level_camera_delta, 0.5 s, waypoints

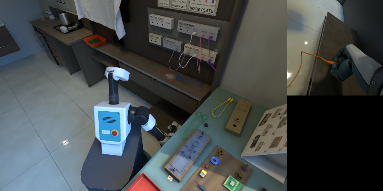R 177 1431 929, -2 100 0, -45 0 89, 1, tips 18 34 107, 19 55 108, 6 45 62, -10 43 56, -22 41 51. Base. Camera 1643, -5 68 73, 100 7 0

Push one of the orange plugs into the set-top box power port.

R509498499496500496499t500504498i501495497m500499501r500500500l500500500 B500500500
